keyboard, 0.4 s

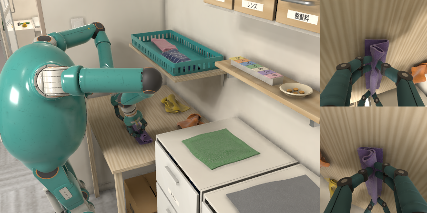R -122 817 1407, 18 92 36, -88 31 -36, 3, tips 0 -10 145, 12 9 147, -12 10 147. L -189 817 1563, 38 92 -12, 87 -31 38, 7, tips 0 12 144, 12 -11 145, -12 -12 146. Base. Camera 868, -1 43 90, 100 3 0

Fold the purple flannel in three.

R> a7 f10 s3 i1 l1 x3 L> a7 f11 s3 l2 x7
